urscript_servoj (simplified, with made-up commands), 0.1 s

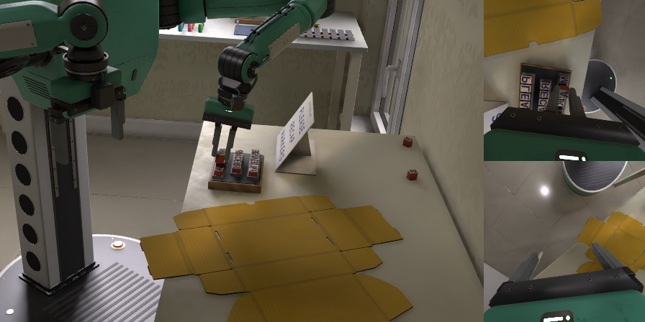R joints 127 69 -109 119 -71 98 -131, 459 -351 275, 0 0 -100, 0 100 0, 110. L joints 99 37 -108 128 89 -64 -149, 414 75 80, -3 -20 -98, -85 -51 13, 19. Torso joints 533. Base. Camera 1194 -987 754, -50 73 -47, 81 58 6
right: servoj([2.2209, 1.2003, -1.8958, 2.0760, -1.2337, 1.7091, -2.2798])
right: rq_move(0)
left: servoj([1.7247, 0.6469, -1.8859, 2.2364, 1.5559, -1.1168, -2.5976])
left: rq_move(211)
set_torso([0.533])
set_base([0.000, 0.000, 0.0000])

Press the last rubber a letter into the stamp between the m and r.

left: servoj([1.7231, 0.6473, -1.8864, 2.2355, 1.5555, -1.1165, -2.5988])
left: rq_move(255)
